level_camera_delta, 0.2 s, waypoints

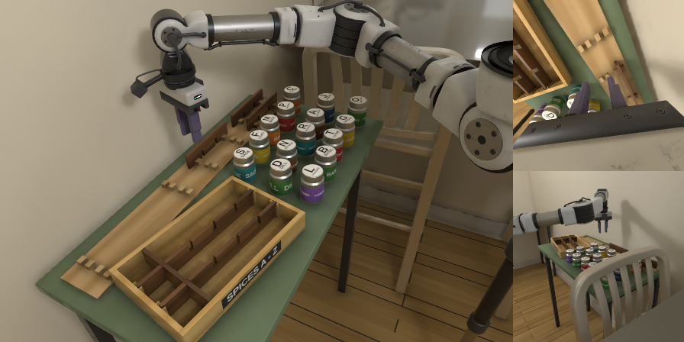R -175 450 715, 1 100 0, -68 0 73, 32. Base. Camera 585, -4 62 78, 100 7 0

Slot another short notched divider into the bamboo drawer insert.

R501500535500482500500 B500500500
